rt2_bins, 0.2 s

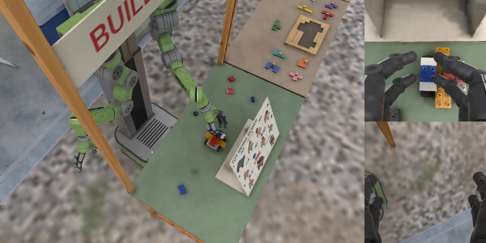R 158 -502 143, 20 -28 -94, -20 -95 24, 126, tips 18 -74 147, 18 74 147, -18 74 147, -18 -74 147. L 564 40 107, 64 4 -76, 6 -100 0, 22, tips 18 19 147, 18 -19 147, -18 -20 146, -18 20 146. Base. Camera 801 -612 1387, -29 39 -87, 80 60 0

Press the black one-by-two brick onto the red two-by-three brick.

0 128 128 128 128 128 128 0 128 128 128 128 128 128 128 128 128 128 128 128 108 142 126 126 134 140 225 128 125 127 128 131 127 128 131 127 128 125 127 128 128 128
